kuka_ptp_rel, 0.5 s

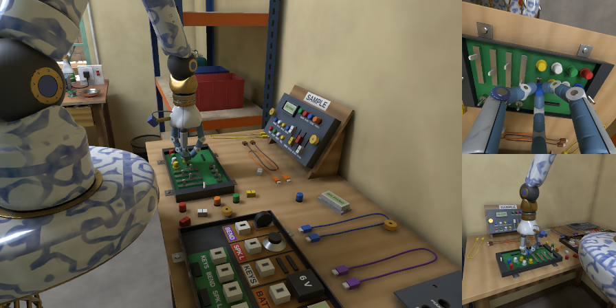R joints -52 37 -7 119 10 24 -33, 338 289 54, 1 1 -100, 34 94 1, 10, tips 0 -13 145, 11 6 146, -11 7 146. Torso joints 574. Base. Camera 200 -479 426, 30 85 -43, 95 -32 1

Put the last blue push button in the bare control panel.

PTP_REL {A1 0.60, A2 2.42, A3 0.77, A4 -0.01, A5 0.30, A6 -2.45, A7 -0.28}
GRIP(0.0)
